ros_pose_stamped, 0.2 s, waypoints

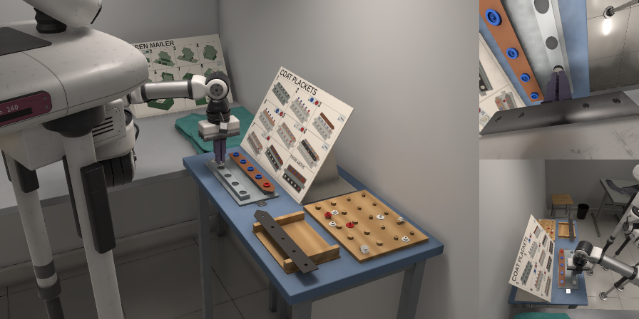R 656 86 53, 0 -1 -100, -93 36 0, 3. Camera -254 -898 741, 63 63 -46, 70 -71 -1
pose: {position: {x: 0.6562, y: 0.0864, z: 0.0532}, orientation: {x: 0.566, y: -0.824, z: 0.004, w: 0.004}}
gripper: {position: 0.0028}

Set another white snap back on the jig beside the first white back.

pose: {position: {x: 0.6559, y: 0.0863, z: 0.0517}, orientation: {x: 0.567, y: -0.824, z: 0.004, w: 0.004}}
gripper: {position: 0.0000}
